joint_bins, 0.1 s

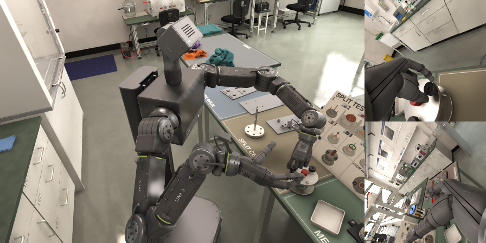R joints 16 54 19 142 49 -67 132, 476 -273 409, 69 73 5, 71 -65 -27, 81, tips 13 -10 103, 18 89 104, 3 90 105, -11 90 102, -24 88 86. L joints 84 25 -95 74 121 -61 -65, 538 22 98, 0 -1 -100, 21 98 -1, 6, tips -2 -25 105, 27 -51 105, 6 -38 58, -8 -35 52, -18 -34 47. Torso joints 743. Base. Camera 434 -729 852, -36 72 -60, 92 39 -8

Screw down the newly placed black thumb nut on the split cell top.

128 128 128 128 128 128 128 255 128 128 128 128 128 128 128 128 128 128 128 128 128 128 128 128 128 128 128 128 128 128 44 132 130 128 124 126 128 128 128 128 128 128 128 128 128 128 128 128 128 128
